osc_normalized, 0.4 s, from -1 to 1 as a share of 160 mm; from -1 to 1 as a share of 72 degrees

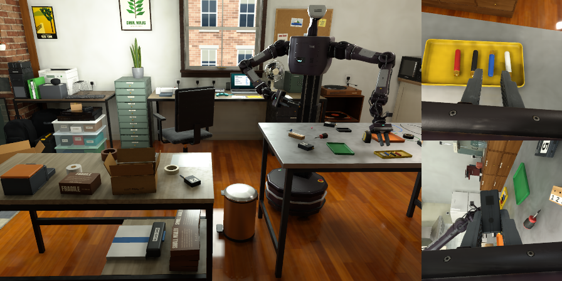R 475 34 279, 33 93 -16, 16 -22 -96, 24. L 491 615 127, 51 41 -76, 62 -78 0, 25. Base. Camera 2336 673 710, -78 -53 -34, -57 82 1

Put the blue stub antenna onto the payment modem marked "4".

[0.002, 0.001, -0.001, 0.000, 0.000, 0.000, 1.00, 0.121, 0.094, -0.179, 0.000, 0.000, 0.000, 0.54, 0.000, 0.000, 0.000]
